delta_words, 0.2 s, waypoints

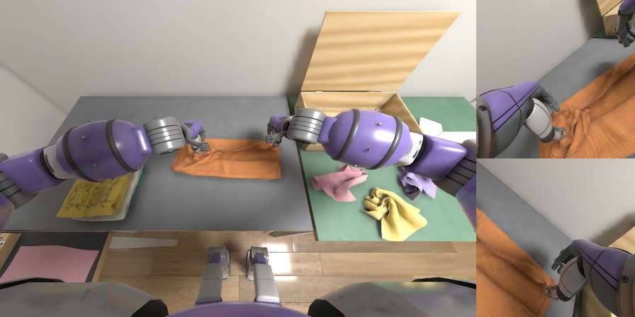R 128 483 337, 0 100 0, -14 0 99, 34, tips 15 22 124, 21 71 125, 4 71 125, -13 72 122. L -135 476 307, 0 100 0, -9 0 -100, 34, tips 15 -22 124, 21 -71 125, 4 -71 126, -12 -72 121. Base. Head 0 62. Camera 570, 0 88 47, 100 0 0

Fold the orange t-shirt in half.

R left 1 away 3 tipnear 1t500500500i500500500m500500500r500500500 L away 4 tipnear 1t500500500i500500500r500500500 B500500500
